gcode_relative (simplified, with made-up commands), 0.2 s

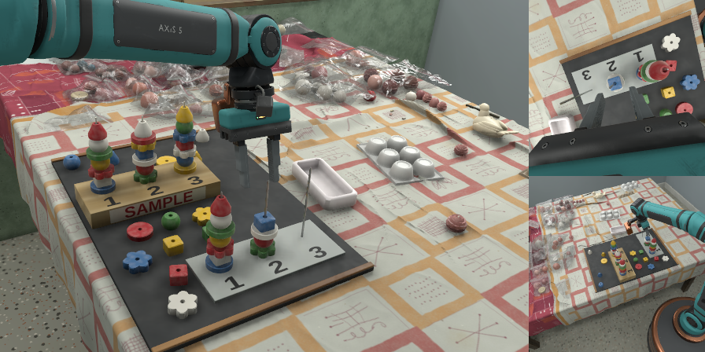R 615 239 163, 4 -30 -95, -99 -11 -1, 44. Camera 337 -487 636, 31 80 -52, 94 -33 7

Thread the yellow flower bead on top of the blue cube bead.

G91 G1 X-12.5 Y19.7 Z-14.7 A3.1 B0.2 C-7.4 S47.0
